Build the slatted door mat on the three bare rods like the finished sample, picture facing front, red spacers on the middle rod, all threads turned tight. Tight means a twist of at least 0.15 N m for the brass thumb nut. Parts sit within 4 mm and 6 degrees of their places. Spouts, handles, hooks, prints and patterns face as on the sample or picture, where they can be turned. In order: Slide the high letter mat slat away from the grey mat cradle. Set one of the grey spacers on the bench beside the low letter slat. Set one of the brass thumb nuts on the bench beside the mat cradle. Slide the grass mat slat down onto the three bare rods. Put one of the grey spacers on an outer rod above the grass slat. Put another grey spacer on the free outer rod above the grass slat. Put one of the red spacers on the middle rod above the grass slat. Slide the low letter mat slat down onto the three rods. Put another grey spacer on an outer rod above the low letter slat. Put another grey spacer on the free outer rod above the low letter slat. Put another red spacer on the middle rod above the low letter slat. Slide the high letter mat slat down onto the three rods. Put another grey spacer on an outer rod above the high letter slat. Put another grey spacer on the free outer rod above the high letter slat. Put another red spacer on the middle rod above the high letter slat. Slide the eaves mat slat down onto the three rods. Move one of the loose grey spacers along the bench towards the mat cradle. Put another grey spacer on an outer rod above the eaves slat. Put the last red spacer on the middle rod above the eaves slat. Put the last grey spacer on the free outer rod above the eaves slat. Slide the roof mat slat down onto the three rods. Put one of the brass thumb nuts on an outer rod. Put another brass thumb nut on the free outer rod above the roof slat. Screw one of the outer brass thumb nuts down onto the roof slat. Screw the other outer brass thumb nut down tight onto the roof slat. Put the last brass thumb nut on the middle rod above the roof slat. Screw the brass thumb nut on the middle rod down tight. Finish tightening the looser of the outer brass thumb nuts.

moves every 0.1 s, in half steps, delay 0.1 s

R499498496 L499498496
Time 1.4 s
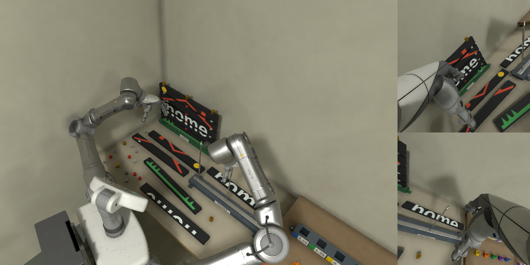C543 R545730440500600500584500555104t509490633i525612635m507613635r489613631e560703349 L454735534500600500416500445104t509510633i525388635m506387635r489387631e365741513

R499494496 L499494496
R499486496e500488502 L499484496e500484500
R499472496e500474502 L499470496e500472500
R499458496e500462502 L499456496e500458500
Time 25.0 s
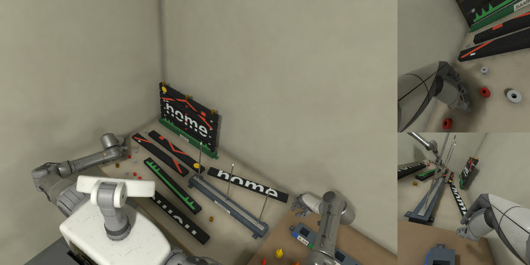C543 R623783427479597513452479585004t516536635i517565636m507547580r489543571e594738334 L400817545500600501491501400005t517465622i518433623m507453580r489457571e339759452

Lt500496499
Lt500496499m500500496r500500497
Lt500496499m500500497r500500497
R498498500
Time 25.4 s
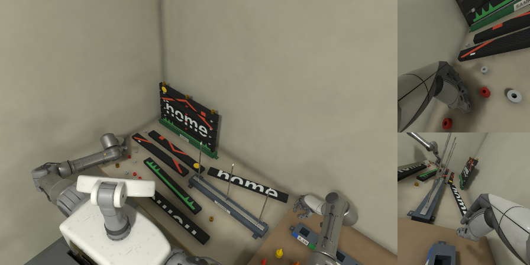C543 R623783426479597512452479585004t516536635i517565636m507547580r489543571e594738333 L400817545500600501491501400004t517464622i519434622m507453575r489456567e339759452

Lt500496499m500500497r500500497
R498498500
Lt500496499m500500497r500499497
R498498500
Lt500496500m500499498r500499498
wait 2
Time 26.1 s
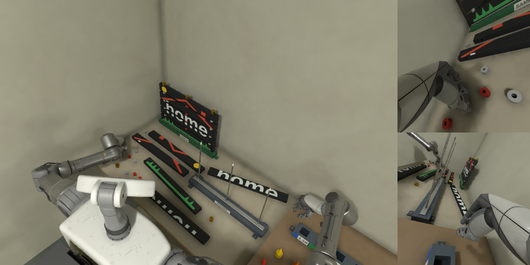C543 R623783427479597512452479585004t516536635i517565636m507547580r489543571e594738334 L400817545500600501491501400004t517464622i519434623m507452570r489455562e339759452

L499498496
L503488493
L513474485500504500500
L527464473500506500500t500495498i501506498r500499499
L547468454500510500500
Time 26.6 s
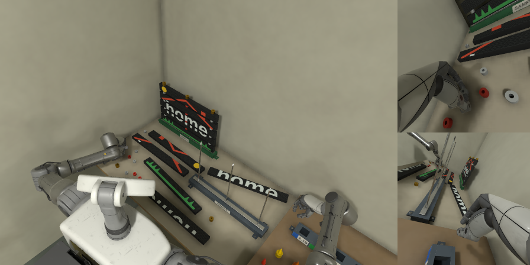C543 R623783427479597512452479585004t516536635i517565636m507547580r489543571e594738334 L402814543500600501489501401005t517464622i519434624m507452570r489455562e338757452

L566476438500514500500e502500502
L576484429500516500500e509506504
L582484426498516500500
L583486424498518498500
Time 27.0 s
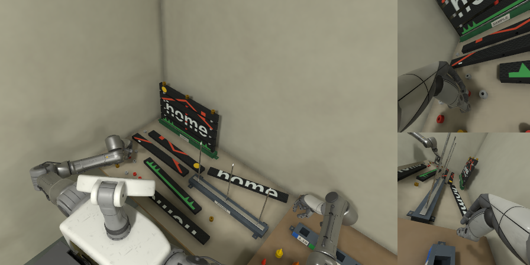C543 R623783427479597512452479585004t516536635i517565636m507547580r489543571e594738334 L418809529499600501479501402004t517464622i519434623m507452570r489454561e339758452

L583484424498518498500
R498498498 L583484424500518500500
L583484425500516500500
L582486426498516498500
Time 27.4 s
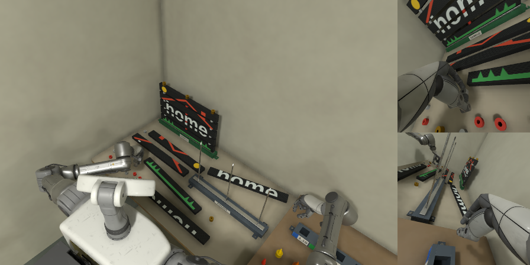C543 R623783427479597512452479585004t516536635i517565636m507547580r489543571e594738334 L433806515499600501468501405004t517464622i519434623m507452570r489454561e345764453

L582486426498518498500e546524520
L582486426498518500500e552524523
L582484426500518500500e560530521
L583484424500518498500e566532520
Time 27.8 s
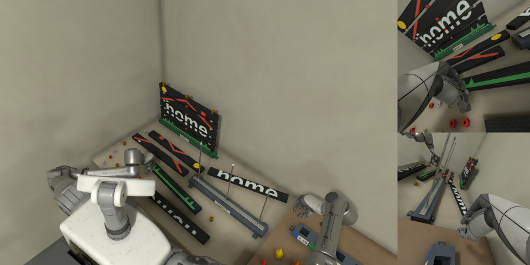C543 R623783427479597512452479585004t516536635i517565636m507547580r489543571e594737334 L450803500499600501457500410004t517464622i519434623m507452570r489454561e355770457

L581486424498518498500
L582490426498522500500
L580494426498528500500
L578498429500536500500
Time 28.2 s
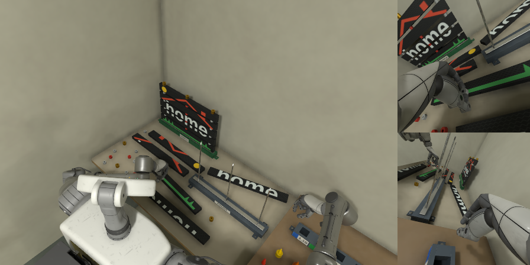C543 R623783427479597512452479585004t516536635i517565636m507547580r489543571e594738334 L468801484499600501444500417004t517464622i519434623m507452570r489454561e370776460

L576504429500542498500t500496499
L574508430498544498500e553504517
L574508430498546498500
L575508432498548500500
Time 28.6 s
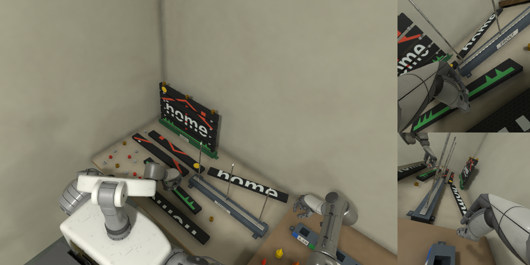C543 R623783427479597512452479585004t516536635i517565636m507547580r489543571e594738334 L485802469499600501422500438004t517464622i519434623m507452570r489454561e382778464

L575508432498548498500
L577508431498548498500
L577508431500548498500
L574508430500548498500
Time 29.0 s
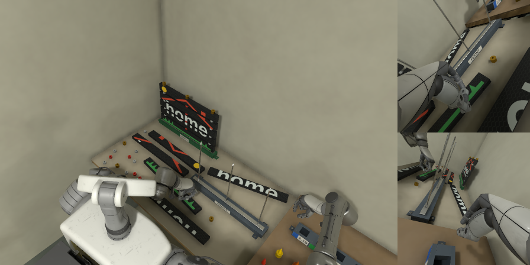C543 R623783427479597512452479585004t516536635i517565636m507547580r489543571e594738334 L501804455499600501405499468004t517464622i519434623m507452570r489454561e396778466

L575508432498548498500
L575508432498548498500
L575508432498546498500
L575508432498546498500
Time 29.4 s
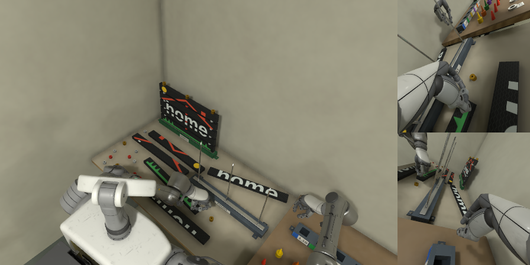C543 R623783427479597512452479585004t516536635i517565636m507547580r489543571e594738333 L517806440499600501400499502004t517464622i519434623m507452570r489454561e413776468

L573508434498546498500
L572508436500544498500
L565506442500540498500
L549504456498532498500
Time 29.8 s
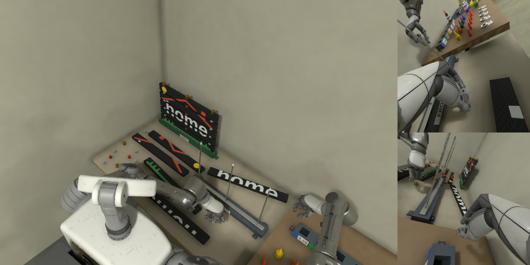C543 R623783427479597512452479585004t516536635i517565636m507547580r489543571e594738333 L533808426499600501406499534004t517464622i519434623m507452570r489454561e432771467

L531502472498520498500
L513500487498510498500
hold
hold
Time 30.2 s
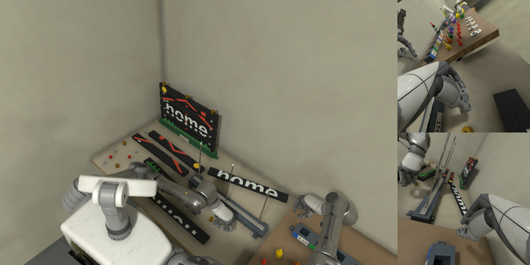C543 R623783427479597512452479585004t516536635i517565636m507547580r489543571e594738333 L539809421499600500412499547004t517464622i519434623m507452570r489454561e437769467

hold
hold
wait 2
L497500503
hold
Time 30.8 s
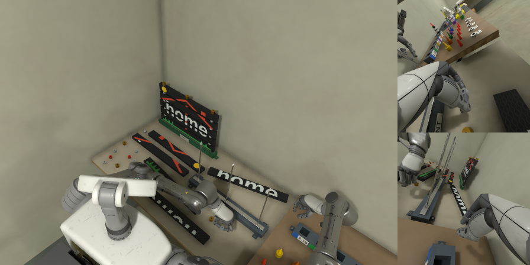C543 R623783427479597512452479585004t516536635i517565636m507547580r489543571e594738333 L539809421499600500412499547004t517464622i519434623m507452570r489454561e437769467

hold
hold
L498500498
L498504498
L498508498
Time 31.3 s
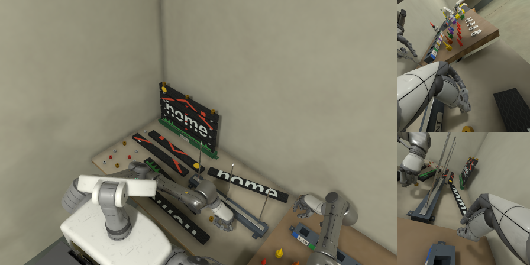C543 R623783427479597512452479585004t516536635i517565636m507547580r489543571e594738333 L539809421499600500412499547004t517464622i519434623m507452570r489454561e437769467

L496512499
L496514499
L498514500
L498512498
